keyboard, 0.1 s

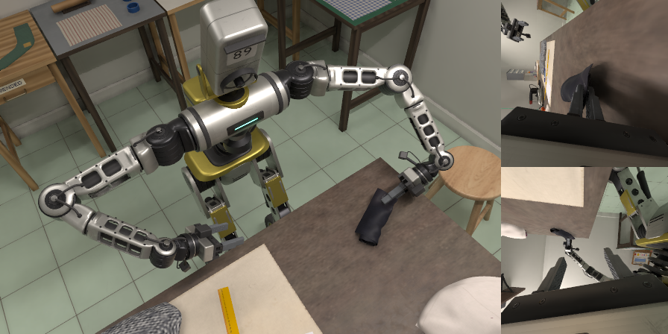R -134 1027 566, 77 44 47, -61 28 74, 70. L 350 1143 727, -79 48 -38, 43 88 21, 7. Base. Camera 1952, -6 79 61, 100 8 0

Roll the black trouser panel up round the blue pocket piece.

L> x2
